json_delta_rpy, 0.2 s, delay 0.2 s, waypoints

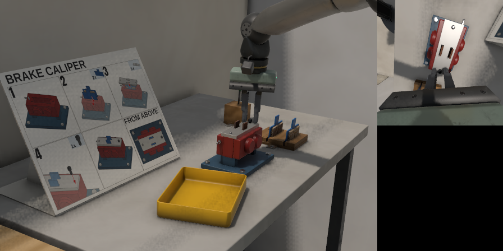R 543 -180 109, 0 0 -100, 93 36 0, 17. Camera -61 1075 524, 51 -81 -31, -84 -54 4

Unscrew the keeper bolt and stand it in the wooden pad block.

{"arm": {"position": {"x": 0.0, "y": 0.1, "z": 0.0}, "rotation": {"roll": 0.0, "pitch": 0.0, "yaw": -12.0}, "grip": 0.00}}
